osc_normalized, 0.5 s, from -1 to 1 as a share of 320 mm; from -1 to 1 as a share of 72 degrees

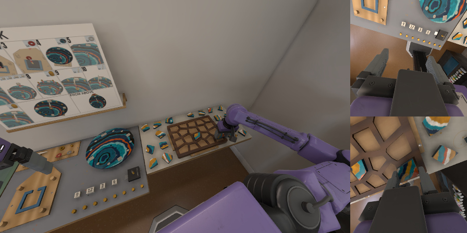R 360 -446 58, 12 -4 -99, -35 -94 -1, 48. L 372 276 312, 0 0 -100, 0 -100 0, 94. Base. Camera 121 -35 631, 62 -30 -72, -43 -90 0

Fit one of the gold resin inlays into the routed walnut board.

[-0.003, -0.001, -0.011, 0.000, 0.000, 0.000, 0.16, 0.000, 0.000, 0.000, 0.000, 0.000, 0.000, -1.00, 0.000, 0.000, 0.000]
